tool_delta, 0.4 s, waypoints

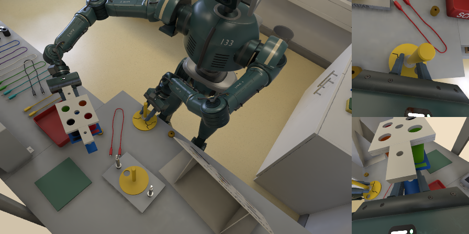R -281 758 501, 43 50 -75, -87 0 -50, 32. L -16 896 573, -47 80 -38, -63 -1 77, 33. Base. Camera 941, 12 83 54, 99 -14 0

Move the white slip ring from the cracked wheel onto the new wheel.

R501500499500501500468 L592494391502501498492 B500500500
